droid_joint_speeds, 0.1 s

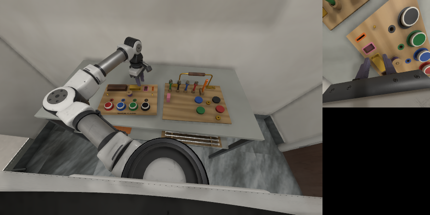R joints -66 93 87 94 87 93 79, 753 172 116, 0 0 -100, -95 30 0, 37. Torso joints 578. Base. Head 4 56. Camera 241 5 597, 56 4 -83, 7 -100 0

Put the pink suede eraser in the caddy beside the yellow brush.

[0.07, 0.01, 0.00, 0.13, -0.03, 0.04, 0.49, 0.66, 0.000, 0.000, 0.000, 0.00, 0.00, 0.00]
